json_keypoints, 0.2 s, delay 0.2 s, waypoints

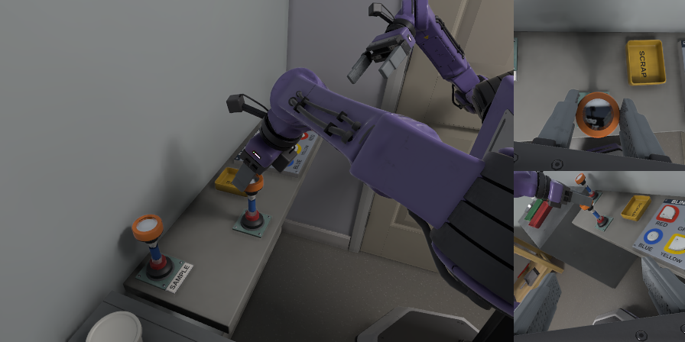R 355 -287 236, 47 73 -49, 61 -67 -43, 94. L 572 26 130, 46 -17 -87, -36 -93 0, 48. Base. Camera 436 521 518, 19 -78 -59, -97 -23 -1
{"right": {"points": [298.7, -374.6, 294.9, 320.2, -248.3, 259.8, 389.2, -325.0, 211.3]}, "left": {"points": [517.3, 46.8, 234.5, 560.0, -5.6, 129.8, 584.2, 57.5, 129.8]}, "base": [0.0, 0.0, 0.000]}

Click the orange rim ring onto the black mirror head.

{"right": {"points": [298.0, -374.6, 294.7, 319.5, -248.3, 259.6, 388.6, -324.9, 211.2]}, "left": {"points": [516.3, 46.4, 234.7, 557.3, -12.2, 130.2, 585.6, 63.3, 130.1]}, "base": [0.4, 0.0, 0.000]}
